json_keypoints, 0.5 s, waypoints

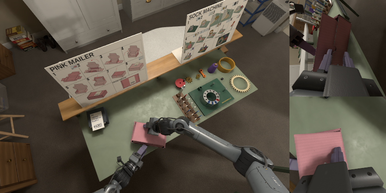R 358 -8 93, 16 48 -86, 98 -19 7, 0. L 222 4 63, 67 -54 -50, -55 9 -83, 36. Base. Head 0 68. Camera 217 0 944, 38 0 -93, 0 -100 0
{"right": {"points": [338.5, -65.8, 196.1, 347.8, -5.7, 92.2, 367.4, -9.5, 93.6]}, "left": {"points": [141.1, 69.0, 124.0, 206.3, 6.4, 40.4, 236.7, 1.1, 86.6]}, "base": [0.0, 0.0, 0.000], "head": [0.000, 1.187]}

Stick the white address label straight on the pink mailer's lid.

{"right": {"points": [333.9, -64.3, 184.7, 342.4, -4.6, 80.5, 362.0, -8.4, 81.8]}, "left": {"points": [87.5, 105.5, 146.6, 155.9, 44.5, 64.8, 184.4, 40.1, 108.7]}, "head": [0.002, 1.187]}
